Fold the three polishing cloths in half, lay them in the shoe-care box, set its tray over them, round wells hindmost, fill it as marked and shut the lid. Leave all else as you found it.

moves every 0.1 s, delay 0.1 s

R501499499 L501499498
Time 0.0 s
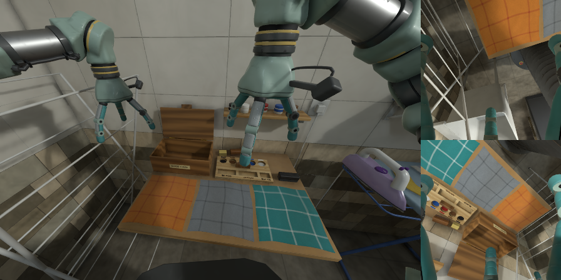C534 R525539314500600500400500494142t500418647i571541647m429541647e589509305 L432554353500600500600500506142t500582647i571459647m429459647e401509291 E497533

B503496504
B509485515
B518471528
R506501502 L506499503 B524461537
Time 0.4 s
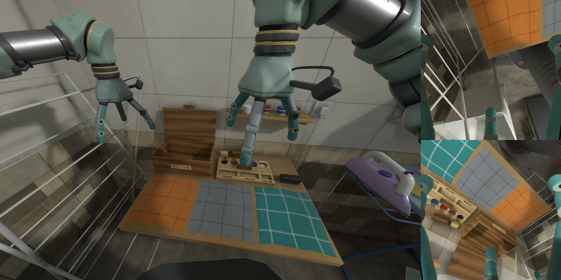C533 R526539315500600500400500494142t500418647i571541647m429541647e592509307 L433554354501600500600499506142t500582647i571459647m429459647e404509293 E497533

B528457541
B526459539
B521467532
B512481520
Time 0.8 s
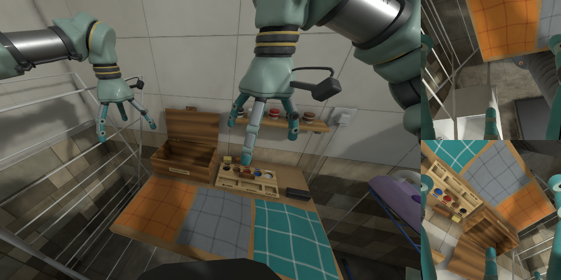C534 R525540314499600499400499494142t500418647i571541647m429541647e586509303 L432554353499600499600501506142t500582647i571459647m429459647e398509289 E497533

hold
hold
hold
hold
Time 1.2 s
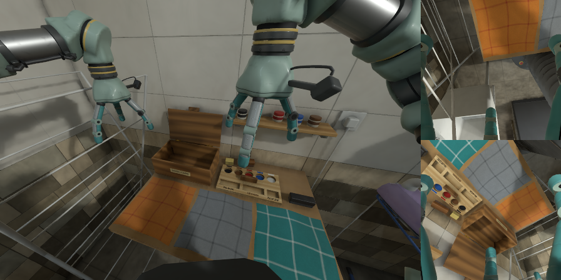C533 R525539314500600500400500494142t500418647i571541647m429541647e590509306 L432554352501600500600499506142t500582647i571459647m429459647e401509291 E497533

hold
hold
hold
R498498497
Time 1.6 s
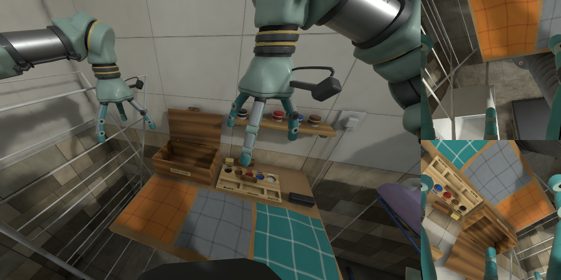C534 R525540314499600499400499494142t500418647i571541647m429541647e588509304 L432554353500600499600500506142t500582647i571459647m429459647e400509291 E497533

hold
hold
hold
hold
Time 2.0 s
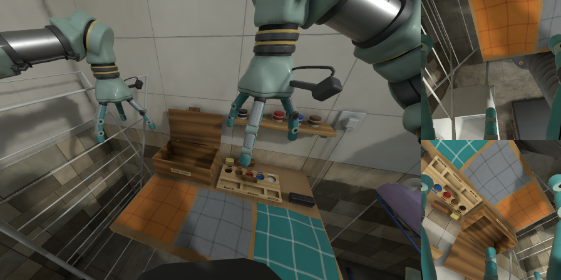C534 R525539314500600500400500494142t500418647i571541647m429541647e589509305 L432554353500600500600500506142t500582647i571459647m429459647e401509291 E497533

R502501499500498500500t500501500i499500500m501500500 L504499498500501500500t500499500i499501500m501501500
R501502499500495500500 L505499497500502500500
R501504498500491500500t500505501i494496502m506496502 L508498495500504500500t500495502i494504503m506504503
R501505498500488500500t500503500i498498500m502498500 L511498494500506500500t500497500i498501500m502501500
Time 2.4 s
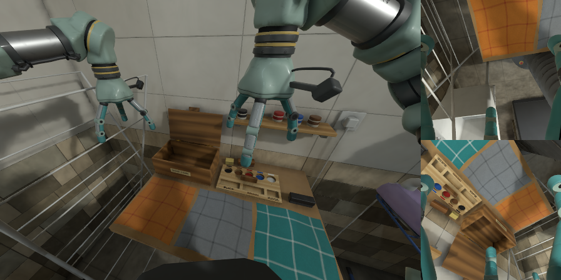C534 R525540314500600500401500489142t500420647i569540647m431540647e589509305 L433554352500600500600500504142t500580647i569460647m431460647e401509291 E497533

R502508499500486500500t500507502i491495503m509495503 L514499493500508500500t500494502i491505503m509505503
R503509499500484500500t500501499i500500499m500500499 L517499492500509500500t500500499i500500499m500500499
R503510500500482500500t500504501i495497501m505497501 L518500492500510500500t500497501i496502501m504502501
R503510499501481500500t500511502i485492503m515492503 L518500492500510500500t500488502i485508503m515508503
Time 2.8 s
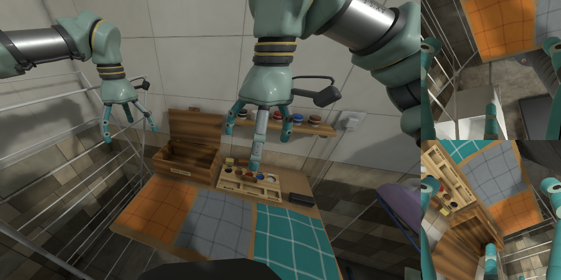C534 R526544315500600499404500471132t500425647i564537648m436537648e590511306 L438554350500600500600500494134t500576648i565463648m435463648e402509291 E497533

R503511499501481500500t500500499i501501499m499501499 L518500491500510500500t500498499i501499499m499499499
R502511499500482500500t500506501i493496501m507496501 L518500491500510500500t500494500i492504501m508504501
R502511499500482500500t500496498i507504497m493504497 L518500491500510500500t500503497i507496496m493496496
R503511500500482500500t500504500i498499500m502499500 L518501492500509500500t500498500i499501500m501501500
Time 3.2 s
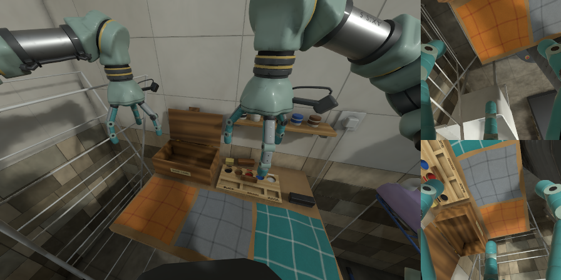C534 R527548315500600500413500450118t500431648i557533649m443533649e592513306 L445555348500600500598500481119t500569648i557467649m443467649e403508292 E497533

R503512500500481500500t500513500i485491500m515491500 L518501492500509500500t500487501i486508501m514508501
R503512499500481500500t500501499i501500498m499500498 L518501492500508500500t500498500i502499499m498499499
R503512499500482500500t500499499i504502498m496502498 L518502492t500495500i497502500m503502500
R503512499500482500500i507504498m493504498 L518503492t500505498i506496497m493496497
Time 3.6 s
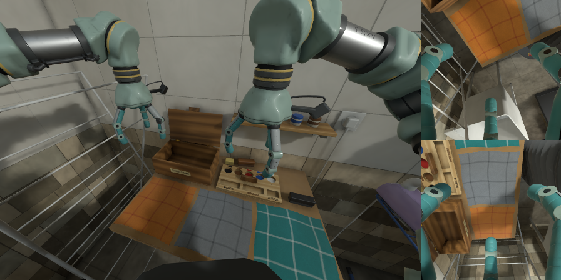C534 R527552315500600500425500434108t500436648i553531649m447531649e593515307 L450555346499600500596500473110t500564648i554469649m446469649e405508293 E497533

R503512500500482500500t500499499 L519504491t500499499i500500499m500500499
R504513500500481500500t500501499i499500499m501500499 L519505491t500491500i490506500m511506500
R504513499500481500500 L518507491t500499500i502499499m498499499
R504513499500481500500t500503500i498499500m502499500 L518508492i501499499m498499499
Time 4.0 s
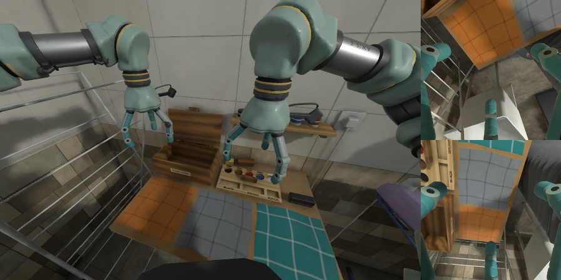C534 R529557315500600500444500417115t500434646i557533647m443533647e595518307 L457558343499600500596500472102t500559647i551470648m449470648e407509295 E497533

R504513499500482500500t500504501i497498501m503498501 L518510492m496498498
R504513499500482500500t500510501i490494501m510494501 L518511491t500500499i499500499m501501499
R504514499500482500500t500501500i498498500m502498500 L518512491t500494500i494504500m506503500
R504514500500482500500t500508500i488493500m512493500 L519513492t500497500i499501500m502501500
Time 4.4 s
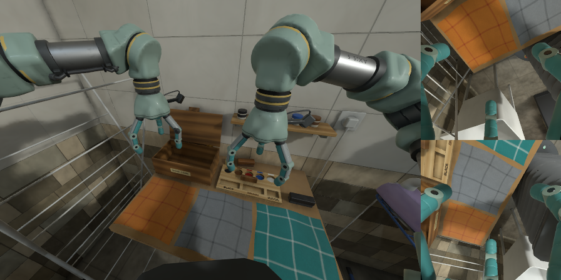C534 R530562316500600500464500407100t500441647i550529648m450529648e597521308 L463562341499600500596501472107t500561647i553469647m447469647e409510297 E497533

R504514500500482500500t500498499i502501499m498501499 L518514492t500496500i497502500m504502500
R504514500500482500500t500502500i494497500m506497500 L518515492t500492500i491505500m510506500
R504513499500483500500t500498499i504503499m496503499 L517513492t500501500i498501500m502501500
R503512499500485500500 L515512492t500495500i492505500m508505500
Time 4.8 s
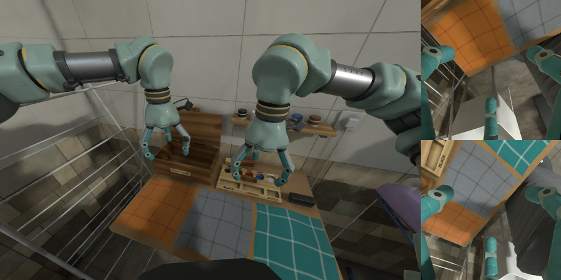C534 R532567316500600500485500401095t500442647i547527647m453527647e599524308 L470567338499600500596500472092t500555647i547473647m454473647e411513300 E497533

R503509499500488500500 L512510494t500503500i504498500m495497500
R502506499501491500500i502501500m498501500 L508507495
R501503499
L502501498
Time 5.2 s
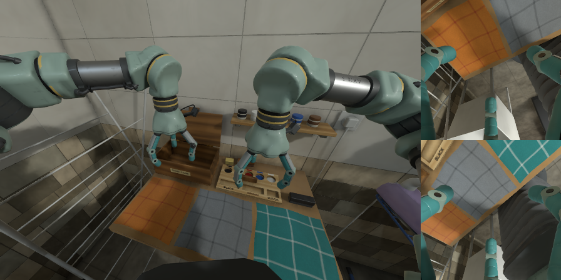C534 R533570316500600500497500400101t500442646i551530647m449530647e600525308 L473570337499600500596500472099t500558647i550471647m450471647e412515302 E497533

Rt500500501
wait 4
R499498498 L499498498
R499497497 L499497497
hold
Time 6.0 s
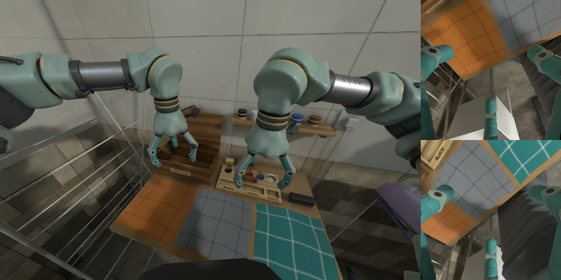C534 R532570316500600500497500400101t500441647i551530647m449530647e600525308 L473570337500600500596500472100t500558647i550471647m449471647e412515302 E497533

R499498498
hold
hold
R500501499500497500500i499499500m501499500 L502501501m501500500
R499503499500495500500t500505500i494496500m506496500 L506502503t500498500i499501500m502501500
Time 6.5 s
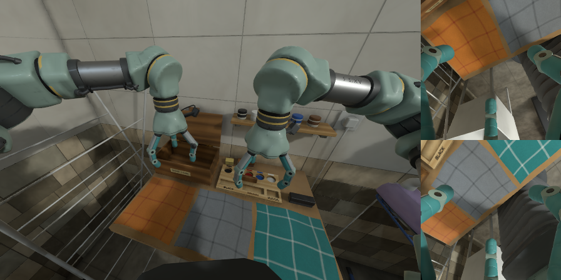C534 R532570316500600500498500400101t500441647i551530647m449530647e600525308 L474570337500600500596500472100t500558647i550471647m449471647e413515302 E497533

R499507499500491500500t500502500i498499500m502499500 L512505507t500494500i496502500m504503500
R499510500500488500500t500506500i493496500m507496500 L516507510t500497500i498501500m502501500
R499514500499485500500t500501500i499500500m501500500 L519510513t500496500i494503500m506504500
R498516501499482500500t500503500i493496500m507496500 L520512513t500489499i485509499m516509499
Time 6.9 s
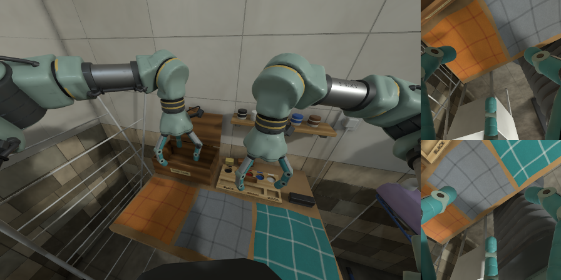C534 R532574316500600500511500401089t500446647i545526647m455526647e600527309 L478573340499600500596500472093t500554647i547473647m453473647e418516305 E497533

R498518501500481501500t500511499i483490498m517490498 L520515513501501499500t500502500i499501500m502501500
R498519500500481501500t500503500i499499500m501499500 L518516511t500491499i489507498m511506498
R498520499500481500500 L514518508t500503500i505497500m495497500
R498520499500481500500t500498500i507504501m493504501 L511518505t500499500i502499500m497498500
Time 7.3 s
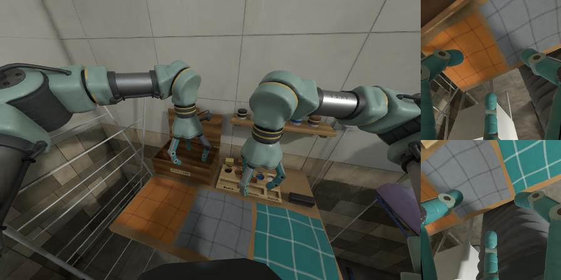C534 R531580317499600500530500405074t500452647i538522646m462522646e600530309 L484578344500600500596500471074t500547647i538478646m463478646e423519308 E497533

R498521499500481500500i502501500 L508520503
R498522500500481500500t500503500i499499500m501499500 L505522502t500498500i499500500m499500500
R499523500500480500500t500504499i494496499m506496499 L504525501i499500500m501501500
R499524500500480500500t500503500i497498500m503498500 L503528500t500497500i497501500m503502500
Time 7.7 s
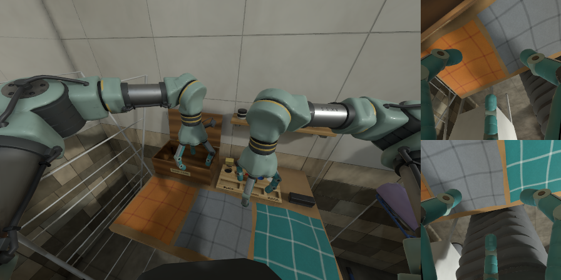C534 R531589317500600499554499416078t500453647i541523647m459523647e600535311 L487586346500600500596500471079t500547647i541476647m458476647e426525311 E497533

R499525499501481500500t500506499i493496499m507496499 L503530499t500494499i493504499m508504499
R499525499501481500500t500512498i486492497m514492497 L502531499t500497500i497502500m503501500
R499525499500481500500t500502500i497499500m503498500 L502530499t500495499i494504499m506503499
R499525500500481500500t500500501 L501528499t500489498i487508497m513508497
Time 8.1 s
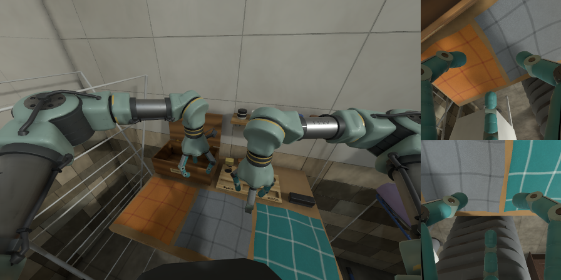C534 R531597317500600500570500429057t500462645i531518645m469518645e600538312 L488596346500600500596500471070t500543646i537479646m463478646e426530313 E497533

R499524499500481500500 L500527497t500498500i497502500m503502500
R499524499500481501500t500502501i500500501m500500501 L499525494t500492499i491505498m509506498
R498523499500481501500t500504499i494496499m506497499 L497524489t500502502i504497502m496498502
R499522499500481500500t500503500i498498500m503499500 L495523485t500499501i502499501m498499501
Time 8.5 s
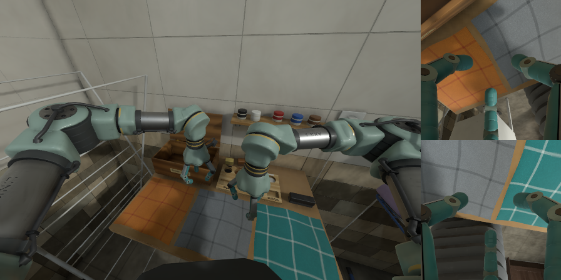C534 R531606317500600499585500447062t500460647i534520647m466519647e600543313 L489606345500600500596500471051t500535645i528484645m472484645e426536315 E497533

R499520499501482500500t500506499i494496499m506497499 L494521482
R499518499501484500500t500511498i489494497m512493497 L494518483i500500501m500500501
R499514499500488500500t500501500i498499500m502499500 L495513485t500496499i495503499m505503499
R499510499500491500500t500497501i504502501m496502501 L496509488t500499500i499500500m501500500
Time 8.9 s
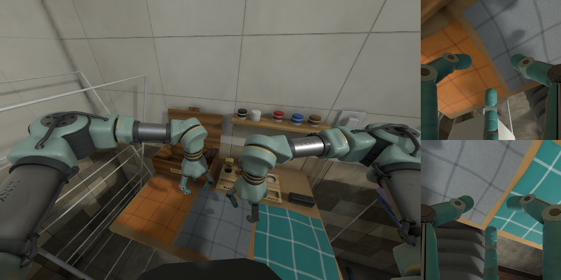C534 R531614318500600500595500468041t500469645i524514645m476514645e600547314 L487614339500600500596500471054t500535646i530483647m470483646e422541315 E497533

Li501499500
L499502496m498499501
hold
hold
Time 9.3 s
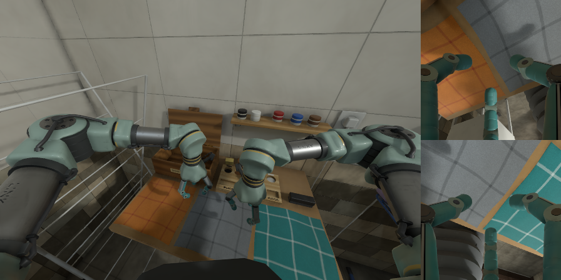C534 R531615318500600500596500472054t500465646i530517646m470517646e600548314 L486615338500600500596500471054t500535646i530482646m470483646e421542315 E497533

hold
R499500499
R499504499e500508500 L499504499e500509501
R500512499e500516500 L499512499e500517501
R500521499e500523500 L499521499e500525501
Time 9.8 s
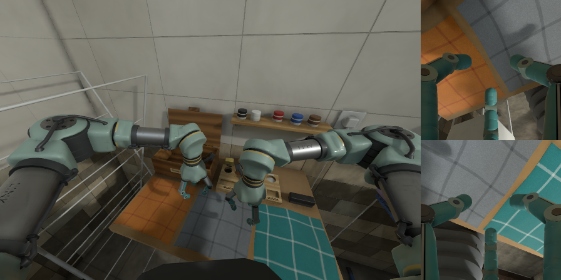C534 R530616318500600500596500472054t500465646i531517646m470517646e600549314 L486616338500600500596500471055t500535646i531482646m469482647e421543315 E497533

R500526499e500527500 L499526499e501528501
R499526499e499528501 L500526499e501528501
R499521498e499524500 L500521498e501524500
R499512498e500515500 L500511498e501516500
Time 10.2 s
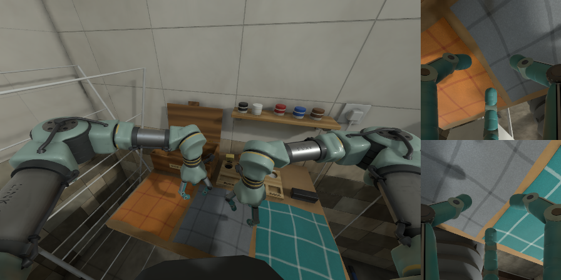C534 R531617318500600500596500471054t500465646i531517646m470517646e600549314 L486617338500600500596500471055t500535646i531482646m469482647e421544315 E497533

L499504498
L499499499
hold
hold
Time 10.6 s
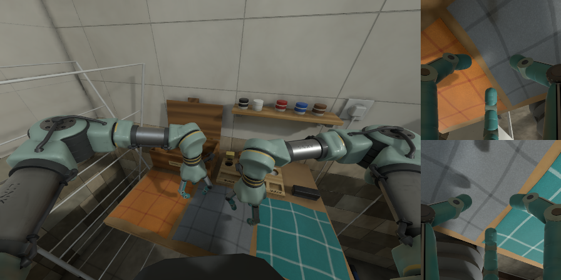C534 R531615318500600500596500471054t500465646i531517646m470517646e600548314 L486615338500600500596500471055t500535646i531482646m469482647e421543315 E497533

hold
R501501499 L500501496
R502504499 L501504493
R503508498 L501508489
R503511498 L502511487500499500500
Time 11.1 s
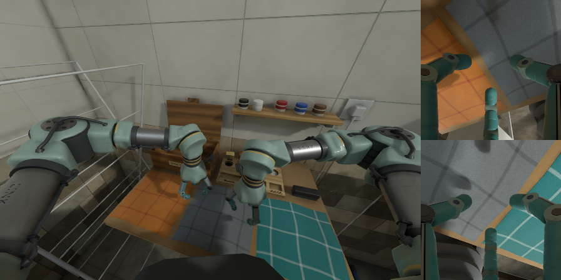C534 R531616318500600500596500471054t500465646i531517646m470517646e601549314 L487616337500600500596500471055t500535646i531482646m469482647e421544315 E497533

R504515498 L502515486
R504518498 L502518486
R503519497 L501519488
R502518498 L500518491
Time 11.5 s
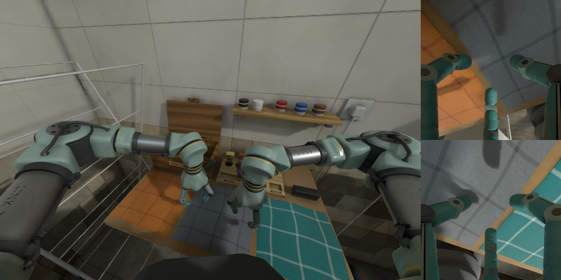C534 R532622317500600500596500471054t500465646i531517646m470517646e602553314 L487622332500600500596500472055t500535646i531482646m469482647e421548316 E497533

R501515498 L500515494
R501511499 L500511496
R500506499 L500507497
R500502499
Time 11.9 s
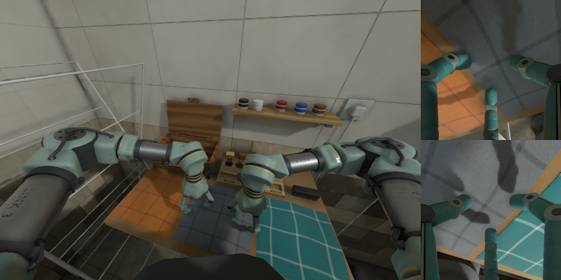C534 R533627317500600500596500471054t500465646i531517646m470517646e602556314 L488627331500600500596500472055t500535646i531482646m469482647e421551316 E497533

L499500499
hold
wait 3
R499500499 L499500499
R499501499 L499501499
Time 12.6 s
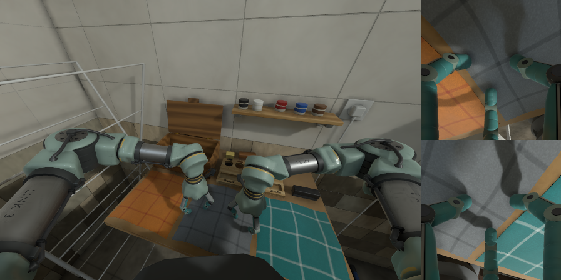C534 R533628317500600500596500471054t500465646i531517646m470517646e602556314 L488628330500600500596500472055t500535646i531482646m469482647e421551316 E497533

R499502499 L500502499
R500502499 L500502499
R500502499 L500502499
R500502499 L499503498
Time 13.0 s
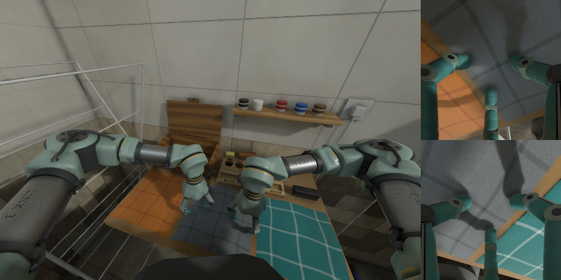C534 R533629317500600500596500471054t500465646i530517646m470517646e602557314 L488629331500600500596500472055t500535646i531482646m469482647e421552316 E497533

hold
R499502499
R500502499500499500500i500501501 L500502499
Rm499501501 Li499500500m499499500
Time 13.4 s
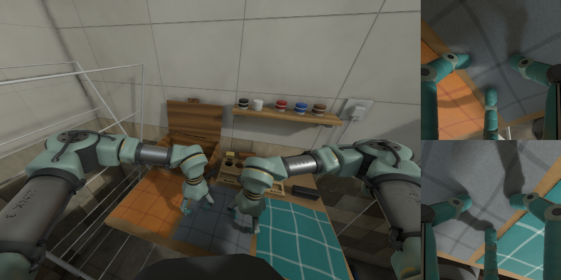C534 R533629317500600500596500472054t500465646i531517646m470517646e602557314 L487629331500600500596500472055t500535646i531482646m470482646e421552317 E497533

Ri500501501
R500502499500500500500
Lm499500501
Lt500501500
Ri501501501
Ri500501500
R499502499t500505499i493496499m507497499 Lt500494498i492504498m507504498
R499501499t500511497i487492496m514493496 Lt500487496i485509495m515509495
Rt500514496i482490494m518490494 Lt500482495i479513492m521512492
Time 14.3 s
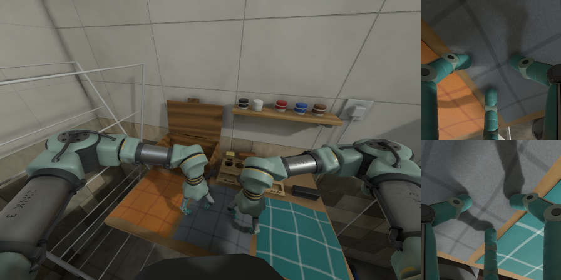C534 R533629317500600500596500472051t500467646i529517646m470517646e601557314 L488629331500600500596500472050t500532645i528484646m471483646e421552317 E497533

Rt500509498i488494496m512493496 L501500499t500489497i486508495m514508495
R499500499t500493502i508505503m492504503 L501499498500500500500t500509504i510494505m490494505
R498500498t500492504i511506505m489506505 L501500498t500511505i513492507m487492507
R498501499t500492503m491505504 L501501498
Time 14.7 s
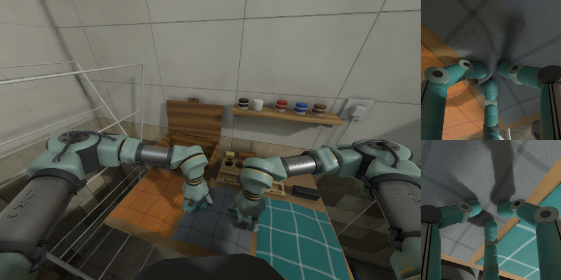C534 R533630317500600500596500472026t500477644i517510643m483510643e601557314 L488630330500600500596500472022t500521643i515491642m485491642e421553316 E497533

Rt500496502i503502502m497502502 Lm495497502
R498503500t500501500i498498500m502499500 Li505497502m495498502
Rt500505499i493495498m507496498 L501503499t500503502i503499502m497499502
R498502500t500510496i486491494m514492494 Lt500498500i497502500m503503500
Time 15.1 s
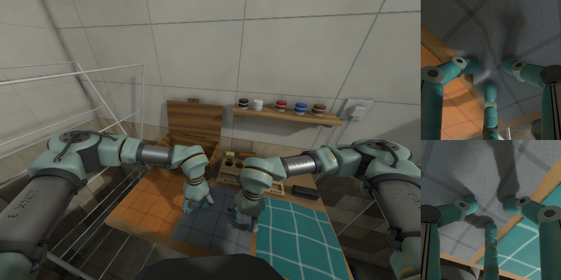C534 R532629318500600500596500472035t500474645i521513645m479513645e601557315 L488630331500600500596500472035t500526645i521487645m479487645e422553317 E497533

Rt500512496i484489493m516490493 L501502498t500494498i492506497m508506497
Rt500509497i491494496m509494496 Lt500493497i490507496m510507496
Rt500491504i509506506m490505506 L501501498t500493498i490506496
R499500499t500488505i514509507m486508507 L500500498t500494499i494504498m506504498
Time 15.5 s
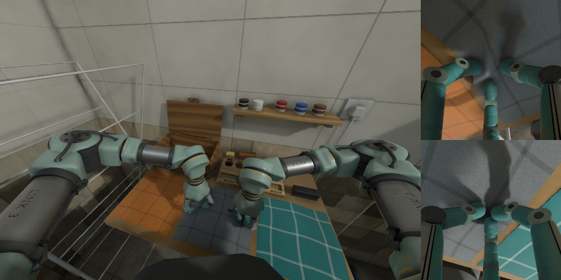C534 R532630318500600500596500472006t500484642i507504639m493504639e601558314 L489630330500600500596500472023t500522644i516491644m485491643e422553317 E497533

Rt500487506 L500501498t500497500i498501500m502501500
R498502499t500489506i510506504m491506504 Lt500499501i501499502m499499502
R498502499t500489505i510505504m491505504 L499501499t500501502i503498503m497498503
Rt500488505i510505504m491505504 L499502499t500502502i504498502m496498502
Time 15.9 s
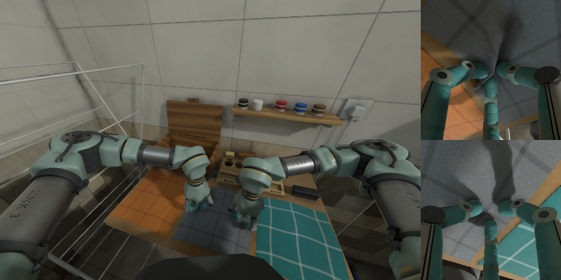C534 R532630318500600500596500472024t500480645i517510645m483510645e601558315 L489630330500600500596500472013t500517644i511493643m488493643e422553317 E497533

R498502499t500486504i510505503m490505503 Li503499502m497499502
R499502499t500486504i510505503m490506503 Lm497499502
R499502499t500486504i509505503m490505503 Lt500503502i503498502
R499502499 Li504498502m497498502
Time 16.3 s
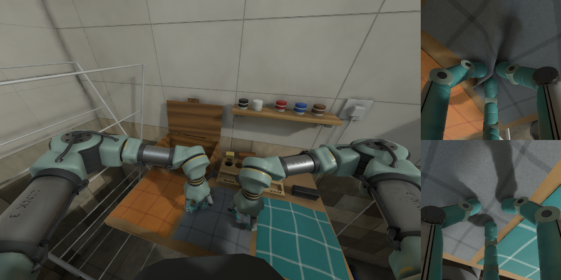C534 R532629318500600500596500472033t500476647i522513646m479512646e600557315 L489630331500600500596500472015t500517644i512493644m487492644e422553317 E497533

Rt500496501i504502501m496502501 L499502499t500503502
R498502500t500505498i496497498m505497498 Lt500504502i505498502m496498502
R498501500t500510497i489494496m511494496 L499502499i505497502m495497502
R498501500t500517493i481489490m520488490 L500502499t500505502i506497502m494497502
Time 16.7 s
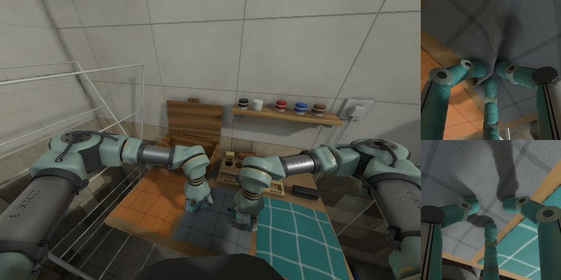C534 R532629318500600500596500472033t500476646i521512646m478513646e600557315 L489630330500600500596500472015t500517645i513492644m487492644e422553317 E497533

R498500499t500522489i474485484m526485484
R498500499t500515493i483490490m517490490 L500501498t500506503i507496503m493496503
R499500499t500488506i512507508m488507508 Lt500504502i504498502m496498502
R499501499t500488506i512508508 Lm497498502
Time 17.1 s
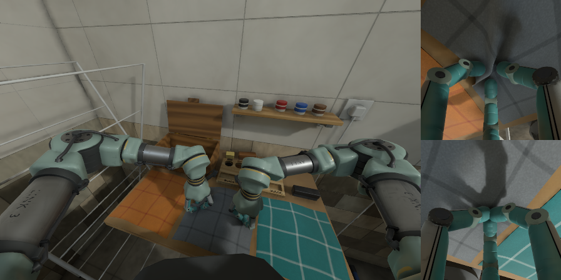C534 R531630318500600500596500472001t500490642i507503640m493503640e600558315 L489629330500600500596500472019t500518645i515491645m485491645e422553317 E497533

R499502499t500490505 L501502498t500499500i498501500m503501500
R499503499t500492504 Lt500496499i494503498m506504498
R499503499t500495503i504503503m496503503 Lt500494498i492505496m508505496
R499502499t500493504i505503504m495503504 Lt500490496i487508493m513509493
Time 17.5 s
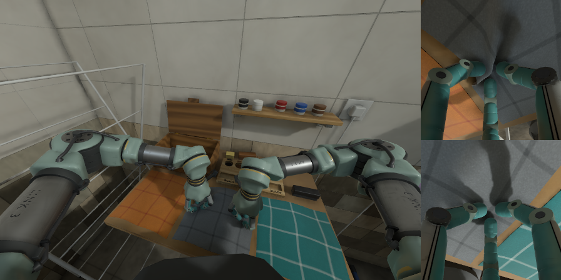C534 R531630318500600500596500472013t500486644i513507644m487507644e600558315 L490630330500600500596500472011t500515644i511493643m489493644e423553317 E497533

Rt500496503i502502503m497502503 L500501499t500489495i487508492m513508492
R498502500t500502500i496498499m504498499 Lt500489495i486508492m513507492
Rt500510496i487493493m513493493 L501501499t500493497i487506494m511504495
R498501500t500512495i485491491m515491491 Lt500496498i489504495m509501496
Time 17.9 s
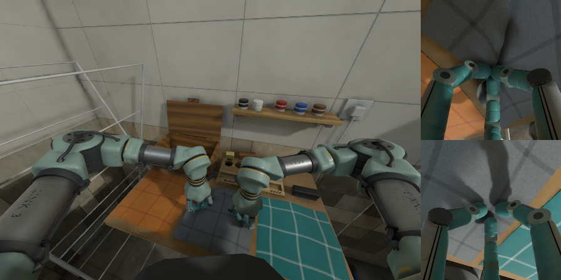C534 R531629318500600500596500472011t500487645i512507645m488507645e599558315 L490630330500600500596500472001t500508642i509497642m493500641e423553317 E497533

Rt500508497i491494495m509495495 Lt500498499i492503497m506500498
R500500499t500491504i508505505m492505505 Lt500500501i495501499m503498500
R501501498t500492504i507504505m493505505 Lt500499500m504499499
R500501499t500492504m494504504 Lt500495498i490504495m508501496
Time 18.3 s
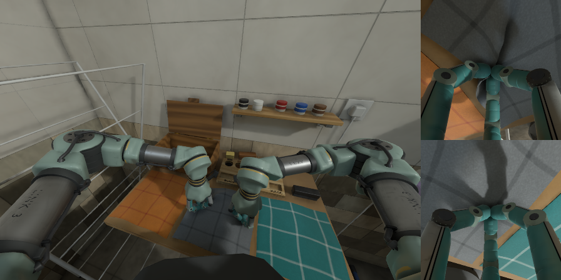C534 R531630318500600500596500472004t500490644i509505644m491505644e599558315 L490630330500600500596500472002t500509643i510496643m492498643e423553317 E497533

R499502499 L500502499t500493496i487506493m511504494
Rt500501500i496498498m504498498 L500502498t500489494i482509489m516506490
R498502499t500508496i488494493m512493493 L501502498t500487492i479511486m520508487
R498501500t500515491i479488485m520488485 Lt500484490i475513482m523510483
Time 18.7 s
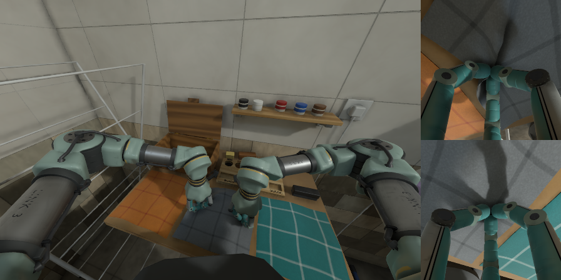C534 R530630318500600500596500472002t500491644i508504644m492504644e599558316 L490630330500600500596500472001t500508643i509496643m493499642e423553317 E497533

Rt500518489i477487481m523487481 L501501498t500483489i474513481m524510482
R499500499t500518489i477487481m523487481 L502501498
R500499499t500497504i503503504m497502504 L500499499500500500500
Rt500499501i498500500m502500500
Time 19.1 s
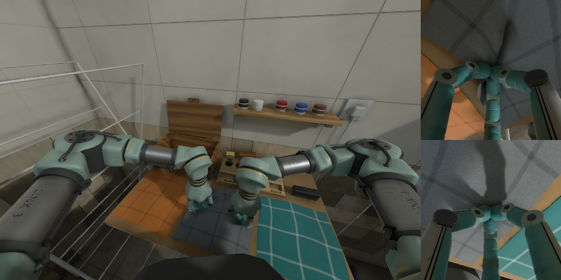C534 R530630318500600500596500472000t500493643i506503643m494503643e599558316 L491630330500600500596500472000t500507643i509497643m493499642e424553317 E497533

Rt500509495i485492490m514492490
Rt500520487i474485478m526485478
Rt500520487i474485478m526485478
Ri475486479m525486479 Lm525510482
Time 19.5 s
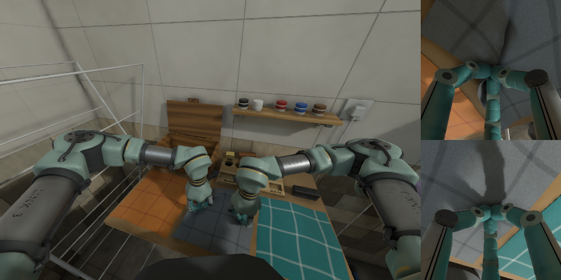C534 R530630318500600500596500472000t500493644i505502643m495502643e599558316 L491630330500600500596500472000t500507643i509497643m493500642e424553317 E497533

R501499499t500513492i482490487m518491487 L499499499
R501497499t500500499i497499498m503499498 L499497499i474513480
R501495498t500492503i507505503m493505503 L499496499m525510481
R500493498500501500500t500489503i509506503m491506503 L500495499t500483488
R500493498500502500500i508505502m492505502 L500494499
